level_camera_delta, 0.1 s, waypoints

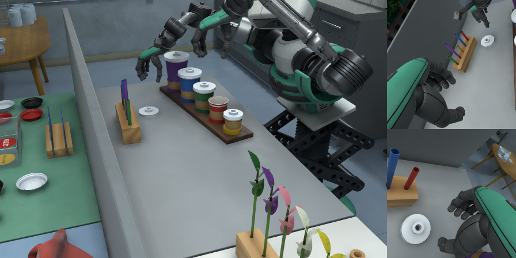R -163 580 1464, 1 100 1, -92 0 40, 49, tips 15 15 124, 21 79 125, 4 78 125, -12 78 121, -28 80 109. L 56 383 1159, -1 100 -1, 90 0 -44, 44, tips 15 -17 124, 21 -76 126, 4 -76 125, -12 -77 122, -28 -79 110. Base. Camera 1495, 0 48 88, 100 0 0

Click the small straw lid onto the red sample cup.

R488566478499506501499t500500500i500500500r500500500l499499500 L500500501500500500501t500501500i500500500m500500500r500500500l500500500 B500500500
